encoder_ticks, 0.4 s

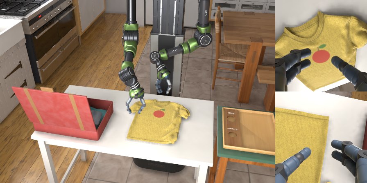R joints -9 10 72 36 -72 69, 566 -93 134, 33 -5 -94, 24 -96 13, 38, tips 0 -28 145, 12 27 147, -12 27 146. L joints -67 -12 88 -48 -104 -43, 295 42 118, 33 9 -94, 39 89 22, 38, tips 0 28 145, 12 -27 147, -12 -27 147. Torso joints 842. Base. Camera 1936 265 1232, -80 -20 -56, -23 97 -1
1942,2158,2867,2458,1228,2837,38,0,-28,145,12,27,147,-12,27,146,1289,1913,3054,1507,865,1556,38,0,28,145,12,-27,147,-12,-27,147,842,0,0,2048

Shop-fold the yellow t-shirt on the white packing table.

1945,2278,2680,2524,1331,2891,38,0,-28,145,12,27,147,-12,27,146,1313,2015,2986,1611,823,1621,38,0,28,145,12,-27,147,-12,-27,147,842,0,0,2048
